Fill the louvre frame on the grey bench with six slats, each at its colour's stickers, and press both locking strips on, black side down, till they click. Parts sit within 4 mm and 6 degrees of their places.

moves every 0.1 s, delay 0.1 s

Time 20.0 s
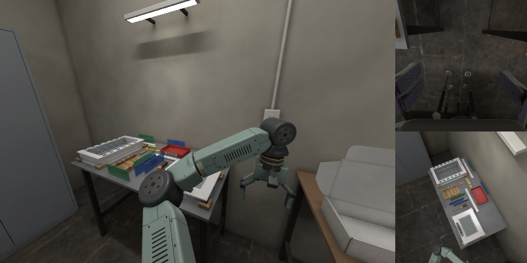C517 R555589339500600500593500462120e476567326 E522517

hold
B500501500
B502503501
B504506501
B505510502
B507514502
B509517503
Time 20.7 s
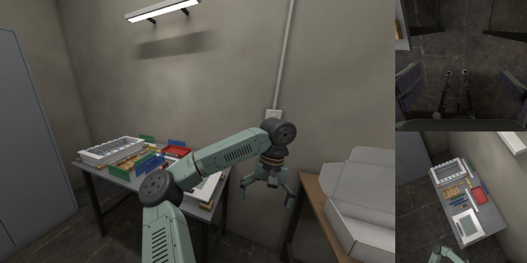C517 R555589339500600500593500462120e475567326 E522517

B510520504
B511523505
B513526505
B515528505
B516531505
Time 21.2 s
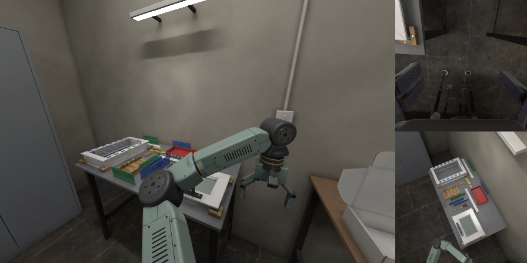C517 R556589339500600500593500462120e476567326 E522517

B518534506
B519537507
B520539508
B521540508
B521542508
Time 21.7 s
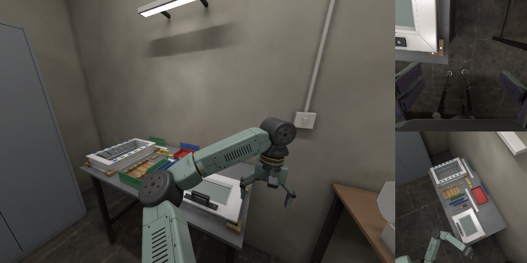C517 R555589339500600500593500462120e476567326 E522517

B522543508
B523545508
B524546508
B524547509
B524547509
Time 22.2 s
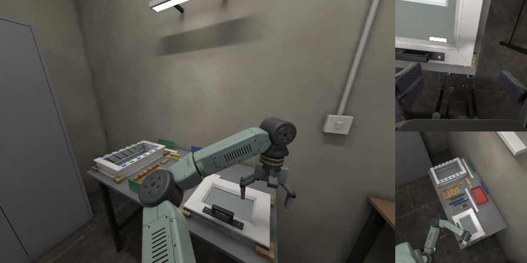C517 R555589339500600500593500462120e473567328 E522517

B524547509
B525548509
B524548509
B523546508
B523546508
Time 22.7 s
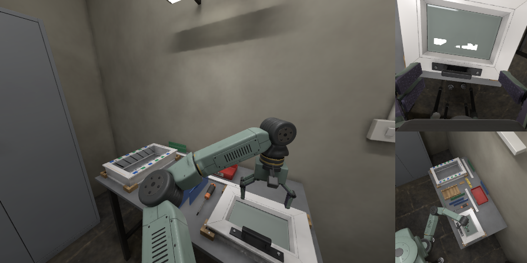C518 R556589339500600500593500462120e476567326 E522517

B523544508
B523544509
B522542508
B521541508
B520539507
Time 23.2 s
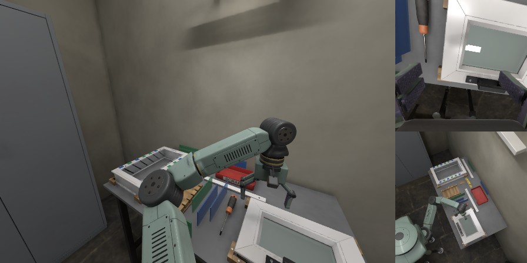C518 R556589339500600500593500462120e476567326 E522517

B519537507
B518534506
B516532506
B515530506
B514527505
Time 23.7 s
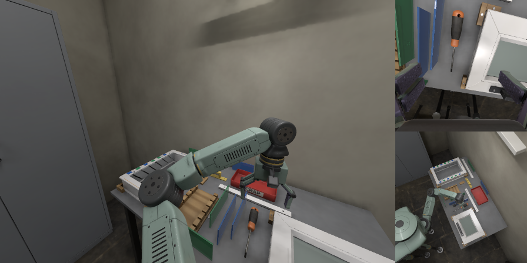C517 R555589339500600500593500462120e476567326 E522517

B513524504
B511521504
B509518504
B507515503
B505511502
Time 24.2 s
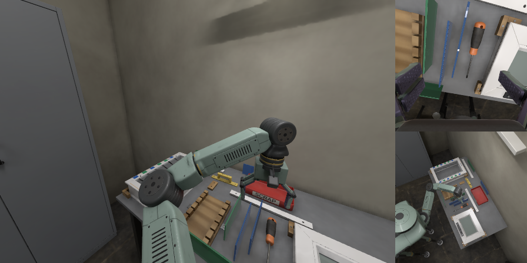C517 R556589339500600500593500462120e476567326 E522517

B504507501
B502504501
hold
hold
hold
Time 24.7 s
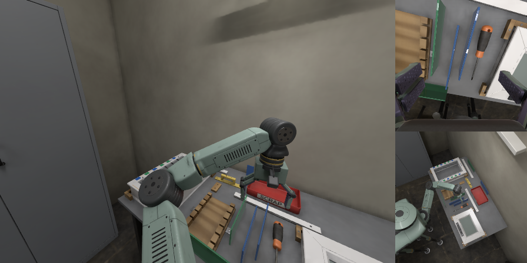C517 R556589339500600500593500462120e476567326 E522517

hold
hold
E499501
E484517
E457545
E427576
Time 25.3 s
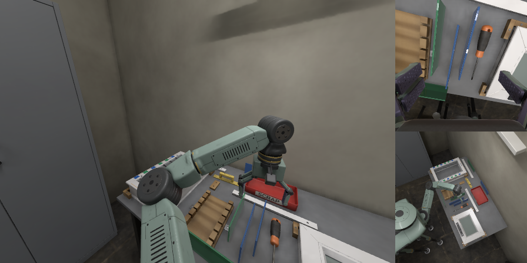C519 R552588341500600500594500465120e473567325 E520519

E410594
E414589
E438564
hold
hold
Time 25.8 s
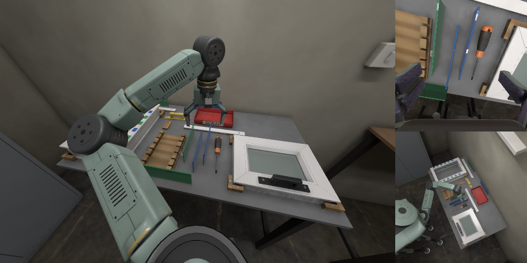C543 R505579355500600500600500503120e437558310 E498542

hold
hold
hold
hold
R489507498497504500460e493494490
R477515496495508500460e486488479
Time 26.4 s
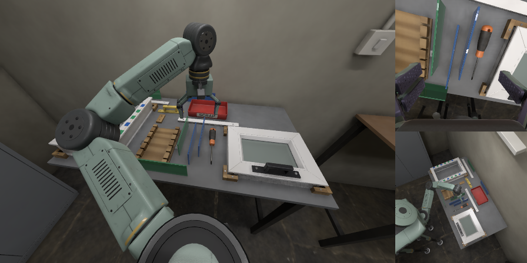C544 R501579355500600500600500506120e435557308 E496544

R465522494492511500460e481486471
R461525493491512500500e483485470
R465523494492511500500e488487476
R474516496495508501500e492496486
R487508498497504501460e496501495
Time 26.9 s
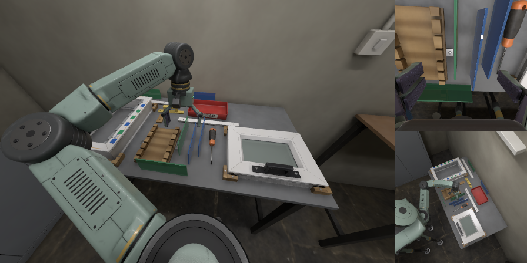C544 R484590352499599486599499487114e427551295 E496544

R495503499499501501460
R499500500500500500460
R500499500500500500460
R501500500500500500460
R501500500500500500468
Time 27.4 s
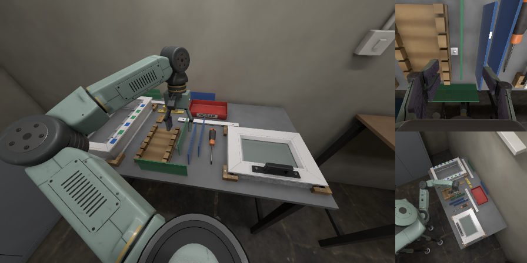C544 R482591352498599484599500484070e426551294 E496544

hold
hold
hold
R501504506504500500480
R502509512509500499500
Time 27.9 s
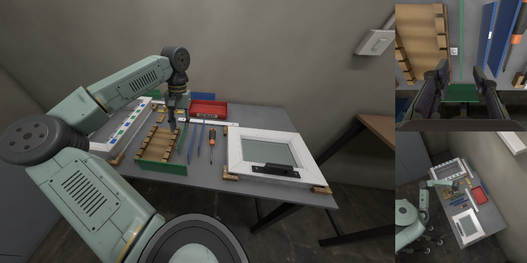C544 R482592352498599485599500484041e426551294 E496544

R502513515510501499500
R502515517510501498500
R502516516507500499500
R502518515
R502517510
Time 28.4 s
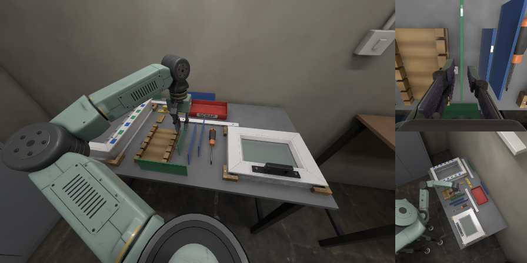C544 R483599360500600500599500484022e424556294 E496544

R501515505
R500508502
hold
R500500500
R500500499500500500478
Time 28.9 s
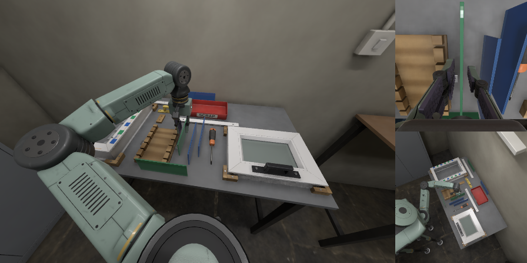C544 R483604362500600500599500484022e425559296 E496544

hold
hold
hold
hold
hold
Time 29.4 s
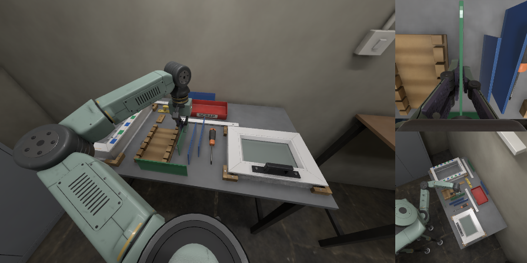C544 R483604362500600500599500484005e425559295 E496544

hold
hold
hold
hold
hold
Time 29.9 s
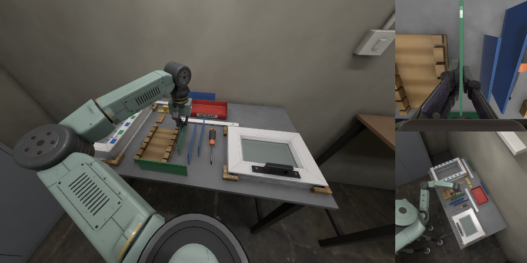C544 R483604362500600500599500484004e425559295 E496544

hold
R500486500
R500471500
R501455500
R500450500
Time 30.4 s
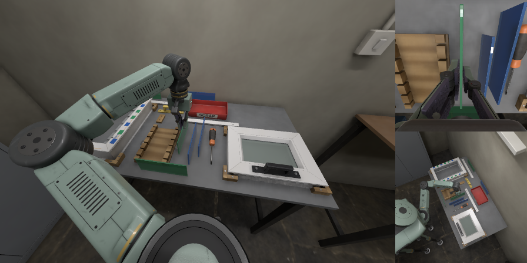C544 R483593362500600500599500484005e426554296 E496544

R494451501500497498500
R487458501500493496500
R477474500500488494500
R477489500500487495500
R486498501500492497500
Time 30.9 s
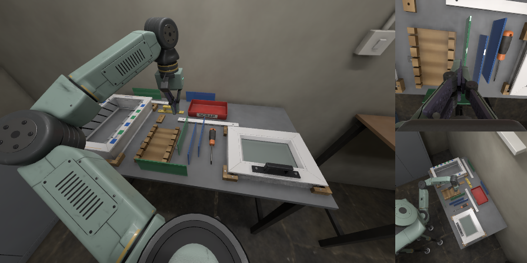C544 R477576362506600501600494496000e427547293 E496544

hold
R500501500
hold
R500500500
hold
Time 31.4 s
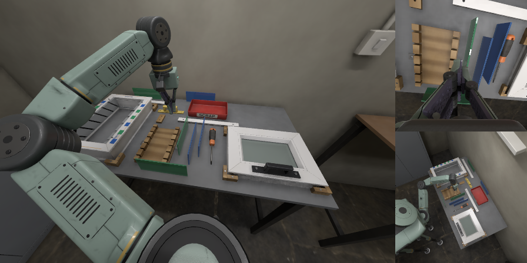C544 R475576362507600501600493500000e426548291 E496544

hold
hold
R503509492497503501540
R507519484495506503540
R511529476492509504540e498505500
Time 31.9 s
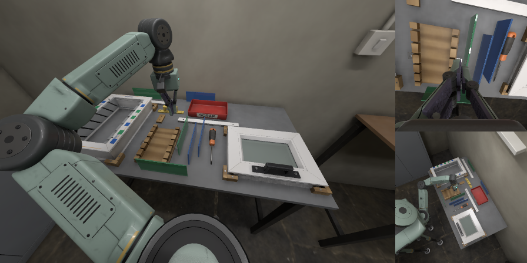C544 R476578360506600498600494497003e426548291 E496544

R512531473491509505536e500494496
R511528475491509505500e501493497
R507519483494506503500e501497500
R504511491496503501500
hold
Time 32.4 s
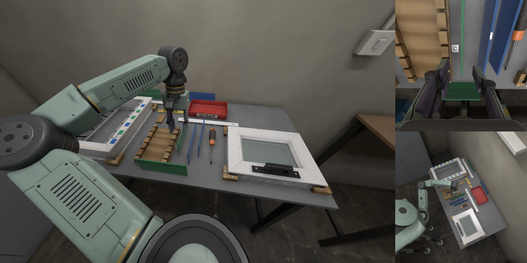C544 R481591349498599485599500484042e425548290 E496544

hold
hold
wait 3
R501504509505500500480
R503509517509500499500
R504513522511500498500
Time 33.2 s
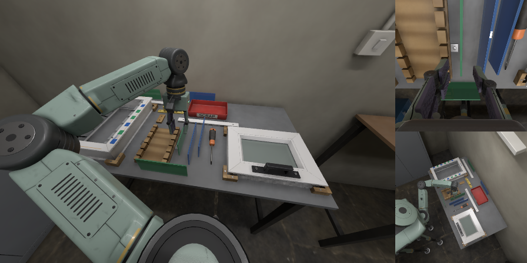C544 R481592350498599487599500484042e425549291 E496544

R504514523510500498500
R503516521506500499500
R503517518503500500500
R501517511
R501514506
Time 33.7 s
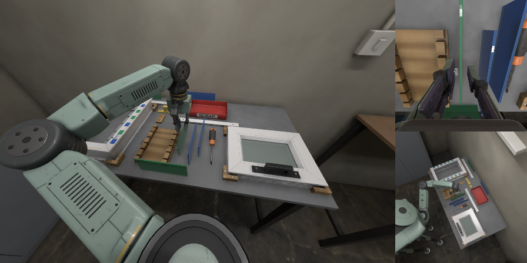C544 R483600361500600499599500484022e425554293 E496544

R500508502
hold
hold
R500500500500500500478
hold
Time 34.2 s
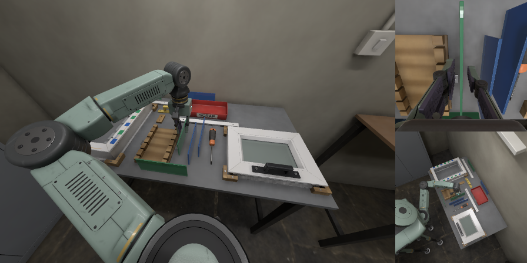C544 R483604362500600500599500484022e425556295 E496544

hold
hold
hold
hold
hold
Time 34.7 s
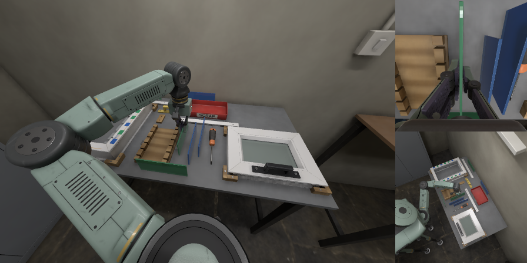C544 R483604362500600500599500484005e425556295 E496544

hold
hold
hold
hold
hold
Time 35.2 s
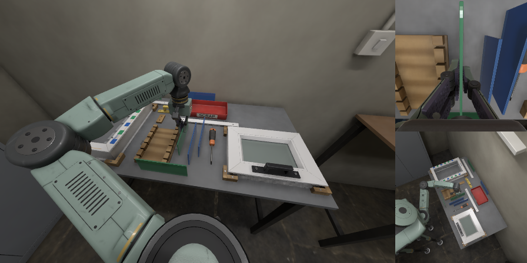C544 R483604362500600500599500484004e425556295 E496544

R500486500
R500471500
R500455499
R499448500500499499500
R494450500500496498500
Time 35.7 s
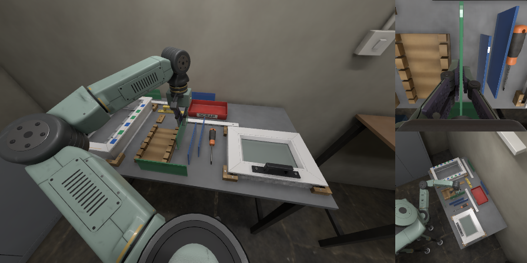C544 R483591362500600500599500484004e427551294 E496544

R487459500500493497500
R478474501500488495500e495492485
R471488501500484493500e489500481
R468497501501482492500e486506479
R467501501501482492500e485509479
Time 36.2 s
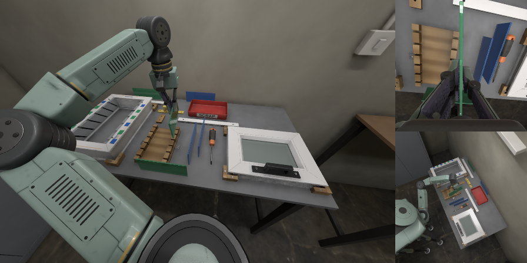C544 R473576362509600501600491504004e426545289 E496544

R467502501501482492500
R467502501501483492500
R466502501502482493500
R467501501503482493500
R467501501504482493500
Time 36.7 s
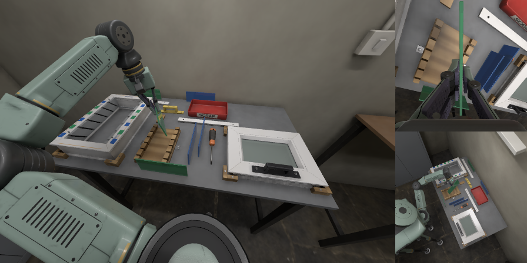C544 R456577363521597509591477535004e419550279 E496544

R467501501504482493500
R467501501504482493500
R467501501505482493500
R466501501505482494500
R466501501505482494500e494507477
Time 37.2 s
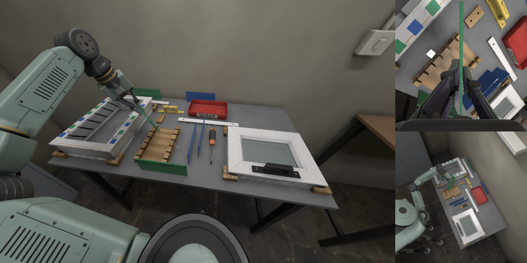C544 R437578364529592526569461561004e413557265 E496544

R467501501506482495500
R467502501506482495500
R466501501507482495500
R467501501507482496500
R466501501507482497500
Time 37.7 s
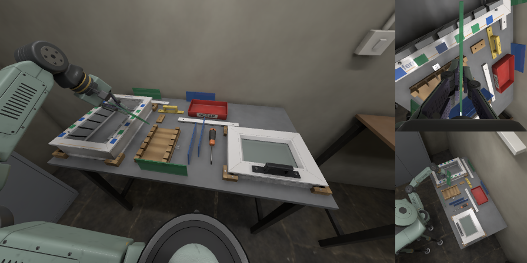C544 R421579365526586543545449574004e411560256 E496544

R466501501507482497500
R466501501508482497500
R468501501508483498500
R474500501506486498500
R482500501504490498500
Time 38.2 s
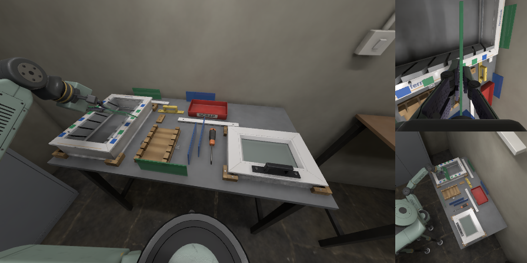C544 R403579365514578561518438576004e409565247 E496544

R491500500503495499500
hold
hold
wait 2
R500499500
R493501502500501499500
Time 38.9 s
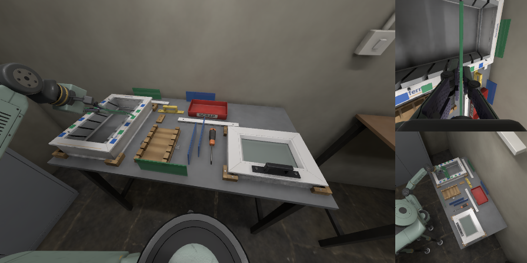C544 R400579365511576564512435575004e409567244 E496544

R481503505499503497500
R472506508499504495500
R470508510500504495500
R476509510500503497500
R486509510500501499500
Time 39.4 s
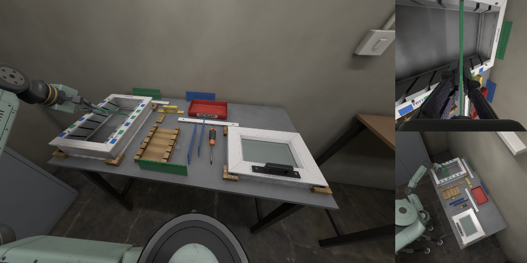C544 R390582368519576562512435575004e409569252 E496544

R494510510
R497511510
R498512510500500500500
R498512511
R500513511500499501500
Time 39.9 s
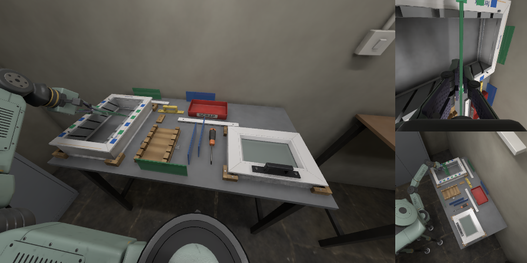C544 R386587374520576562512436575004e409571259 E496544

R503513511501497503500
R506515512501496505500
R507516512501495505500
R507516513501496504500
R505517514
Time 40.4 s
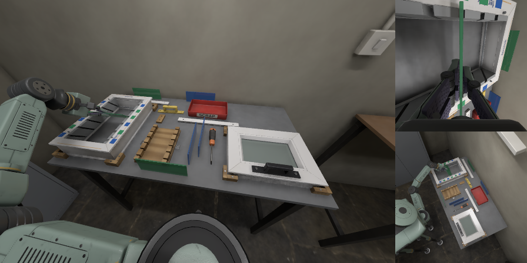C544 R388595380513577563512436576004e409574260 E496544

R503516514
R502514512
R501509508
hold
hold
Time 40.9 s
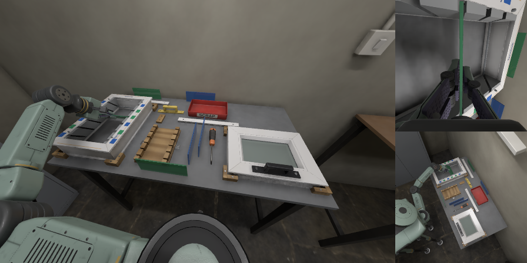C544 R390603387510577563512436576004e410577264 E496544

hold
hold
R500500500500500500511
hold
hold
hold
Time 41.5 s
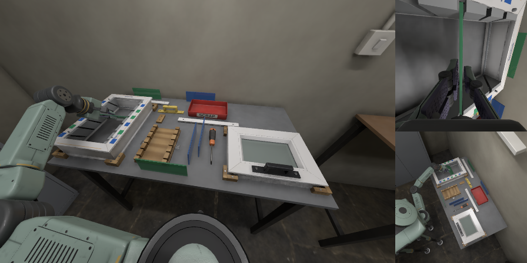C544 R390603387510577563512436576013e410577264 E496544

R500498498
R499490492
R498480484
R497472477
R499471475499499500505
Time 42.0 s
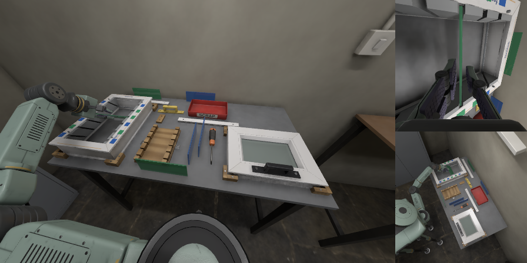C544 R389598382510576564512436576017e409575261 E496544

R509475479497495500500e500479480
R520481484496490500500e501474483
R531490491494486500500
R538496495492483499500
R542499498492483499500
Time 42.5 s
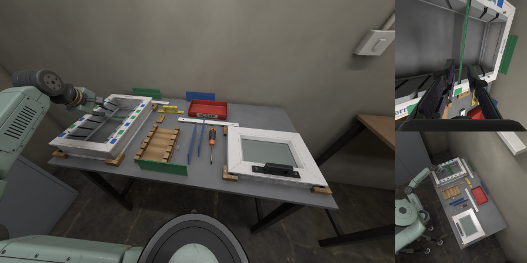C544 R398588374500581559500441581022e409565252 E496544

R542500498492483499500
R542500498492482498500
R541499498492482497500
R541500498492482497500e508484523
R542500498492483497500e505498530
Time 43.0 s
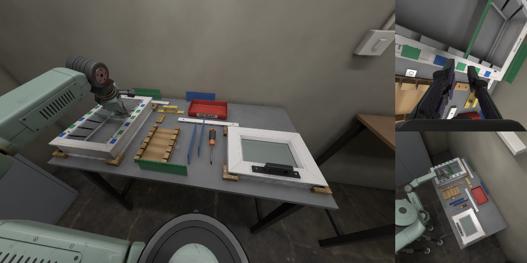C544 R420588372485588544471453584022e414548256 E496544

R543500498493483496500e505502532
R543499498493482495500e506503534
R542499498493482495500e508503535
R542500498493482495500e512496534
R542500498494482495500e515490530
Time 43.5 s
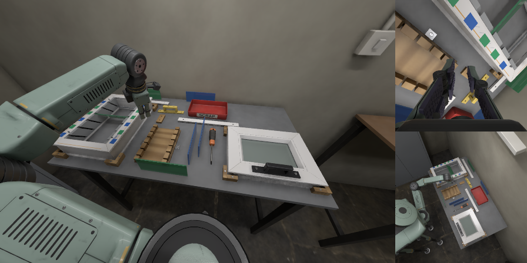C544 R442587371481594527443467575022e417548272 E496544

R542499498494482495500
R542499498494482494500
R543499498495482493500
R543500498496482492500
R542500498497483492500
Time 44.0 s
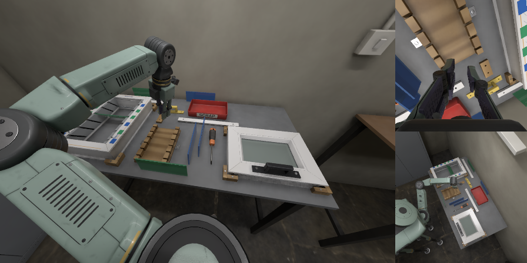C544 R464587370484598512419480555022e426543286 E496544

R543500498498483492500
R544499498499482492500
R545500499500482491500
R545502499501484491500e507509517
R546509498501488493500e507517522
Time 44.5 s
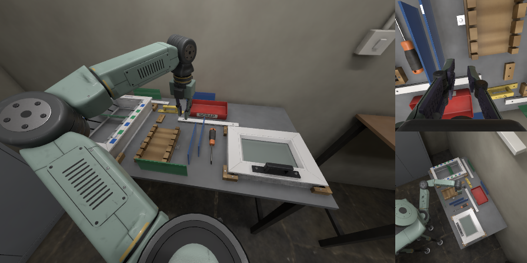C544 R487587369496600506404494527022e433541296 E496544

R546516499501492495500e510515523
R539518499
R527514499500498499500
R513507499
R505503500
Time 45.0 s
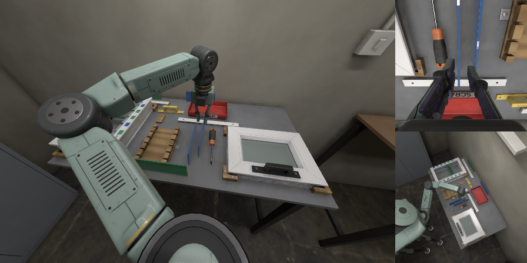C544 R506594368501600507401500516022e438546305 E496544

hold
hold
R497498488497501500500
R495497477495501501500
R495502478495500501500
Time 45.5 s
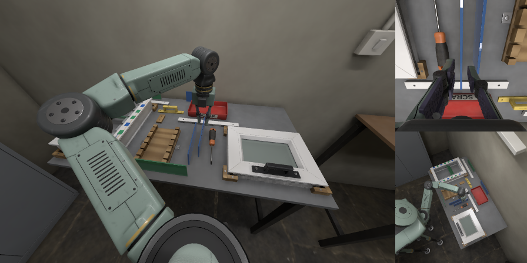C544 R506594365501600504401500517022e437546305 E496544

R497509485
R499516493498500500500
R500518497
R501518500
R500516500
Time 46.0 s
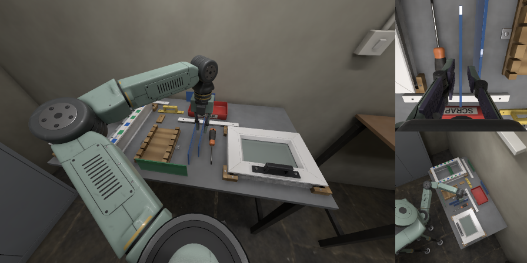C544 R505600359500600500401500517022e435548303 E496544

R500510500
hold
hold
R500500500500500500478
hold
hold
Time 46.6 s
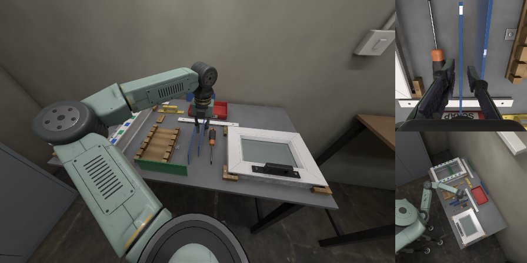C544 R505603359500600500401500517022e434550304 E496544

hold
hold
hold
hold
hold
